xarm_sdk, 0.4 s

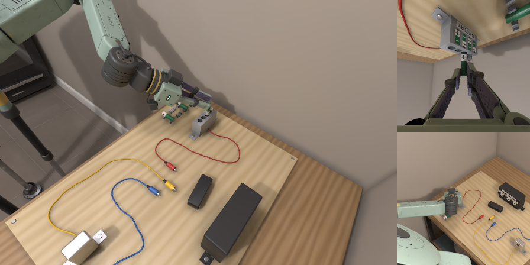R 815 -21 105, 86 9 -50, -10 99 0, 13. Base. Camera 733 -494 530, 11 64 -76, 99 -6 9
arm.set_servo_cartesian([815.0, -21.4, 104.6, 180.0, 60.1, -174.3])
arm.set_gripper_position(92)
base.move(0.0, 0.0, 0.0)

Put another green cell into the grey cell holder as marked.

arm.set_servo_cartesian([814.1, -20.2, 101.7, 180.0, 60.0, -174.2])
arm.set_gripper_position(49)
base.move(0.1, 0.1, 0.0)
